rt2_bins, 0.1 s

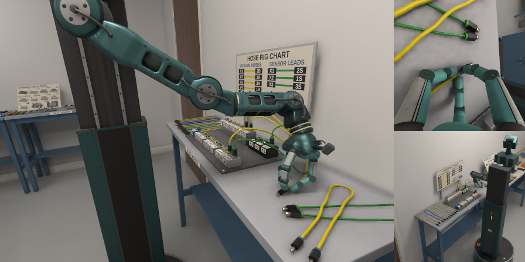R 287 453 897, 20 -51 -84, -67 -69 26, 14, tips 0 -14 151, 15 9 153, -13 7 151. Base. Camera 676 62 1230, -91 30 -30, 33 94 -6

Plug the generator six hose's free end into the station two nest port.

0 128 128 128 128 128 128 239 128 128 128 128 128 128 128 128 128 128 128 128
